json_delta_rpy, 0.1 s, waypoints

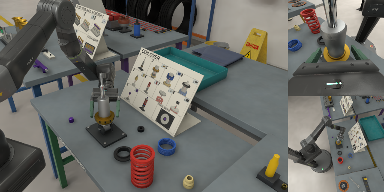R 474 -186 104, -80 -34 -50, -39 92 0, 99. Base. Camera -267 -629 724, 80 29 -52, 35 -94 2

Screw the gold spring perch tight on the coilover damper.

{"arm": {"position": {"x": -0.5, "y": -0.7, "z": 0.2}, "rotation": {"roll": 0.0, "pitch": 0.0, "yaw": 0.4}}, "base": {"forward": 0.2, "left": 0.1, "turn_left": 0.0}}
